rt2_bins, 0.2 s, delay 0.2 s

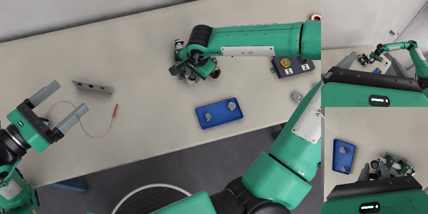R 504 -340 101, 0 0 -100, 91 42 0, 32. L 446 32 388, 42 -91 -9, -83 -42 36, 110. Camera 153 -76 963, 31 -13 -94, -38 -92 0

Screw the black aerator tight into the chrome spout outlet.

0 128 128 128 128 128 161 181 128 128 128 128 128 128 0
